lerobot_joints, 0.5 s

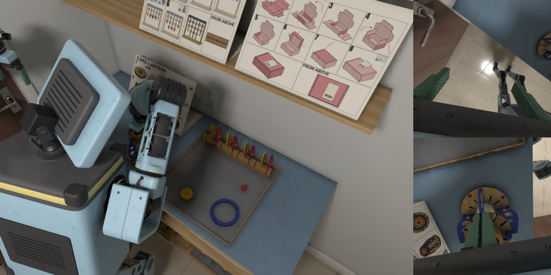R joints 146 3 -141 100 -48 45 172, 457 -56 171, 0 1 -100, -94 35 0, 3. L joints 167 66 -114 100 -63 115 -145, 377 414 463, 0 1 -100, 0 -100 -1, 110. Torso joints 463. Base. Camera -287 -538 1157, 63 17 -76, 26 -97 0
{"right_j1.pos": 145.8, "right_j2.pos": 3.0, "right_j3.pos": -141.3, "right_j4.pos": 100.0, "right_j5.pos": -47.6, "right_j6.pos": 45.1, "right_j7.pos": 171.8, "right_grip.pos": 2, "left_j1.pos": 167.0, "left_j2.pos": 66.4, "left_j3.pos": -114.0, "left_j4.pos": 100.0, "left_j5.pos": -63.0, "left_j6.pos": 115.5, "left_j7.pos": -145.1, "left_grip.pos": 100, "t1.pos": 462.7, "forward.pos": 0.0, "left.pos": 0.0, "turn_left.pos": 0.0}

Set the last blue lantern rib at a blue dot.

{"right_j1.pos": 144.3, "right_j2.pos": 1.7, "right_j3.pos": -141.8, "right_j4.pos": 98.8, "right_j5.pos": -48.0, "right_j6.pos": 44.1, "right_j7.pos": 172.2, "right_grip.pos": 0, "left_j1.pos": 167.0, "left_j2.pos": 66.5, "left_j3.pos": -114.0, "left_j4.pos": 100.0, "left_j5.pos": -63.1, "left_j6.pos": 115.5, "left_j7.pos": -145.2, "left_grip.pos": 100, "t1.pos": 462.6, "forward.pos": -0.1, "left.pos": -0.1, "turn_left.pos": 0.0}
